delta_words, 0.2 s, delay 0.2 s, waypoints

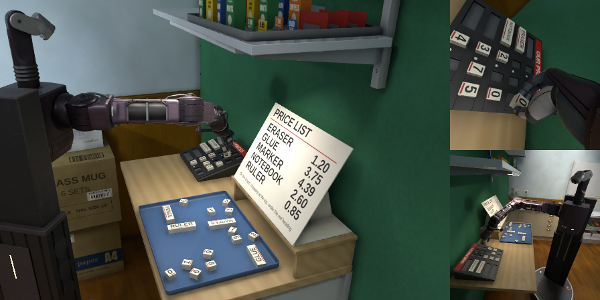R 14 652 1464, 26 96 -13, 14 10 98, 17, tips 14 25 104, 20 55 105, 6 55 105, -9 36 47, -18 35 42. Base. Camera 758, 0 40 92, 100 -1 0

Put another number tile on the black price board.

R right 1 down 6 away 10 tipnear 2 ccw 26 tipright 6 close 15t501512496i498494499m500494498r500500500l501499501 B500500500
